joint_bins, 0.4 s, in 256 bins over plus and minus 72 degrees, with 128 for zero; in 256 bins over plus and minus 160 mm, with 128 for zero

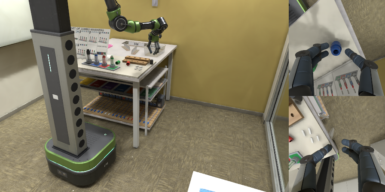R joints 33 12 79 38 -103 76, 483 -404 937, 0 0 -100, -25 -97 0, 24, tips 0 -21 145, 12 20 147, -12 20 147. L joints 37 -5 77 -24 -36 -143, 371 471 805, 0 0 -100, 52 86 0, 41, tips 0 30 145, 12 -28 146, -12 -29 146. Torso joints 807. Base. Camera -1124 -1146 1437, 80 40 -45, 46 -89 2

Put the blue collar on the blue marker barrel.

128 128 128 128 128 128 48 128 128 128 128 128 128 128 128 128 128 129 125 126 130 130 57 128 124 128 128 132 128 128 131 128 128 128 128 128
